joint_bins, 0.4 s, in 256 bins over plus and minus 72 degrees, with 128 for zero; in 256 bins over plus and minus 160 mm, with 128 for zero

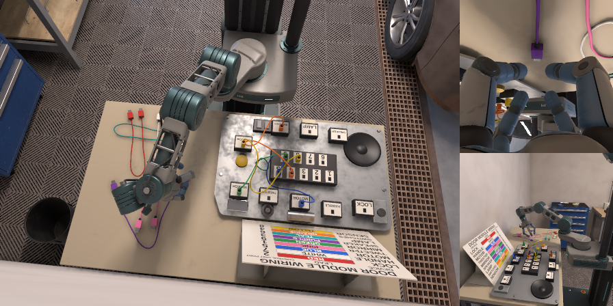R joints 31 -16 56 61 48 105 98, 523 -177 71, -52 34 -78, -84 -35 41, 42, tips 0 -30 158, 30 0 157, 0 30 158, -30 0 157. Torso joints 593. Base. Camera 830 6 1074, -38 -3 -93, -11 99 1

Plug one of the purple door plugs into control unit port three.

127 128 129 129 136 126 121 66 128 128 128 128 128 128 128 128 128 128 128 128 128 128 128 128
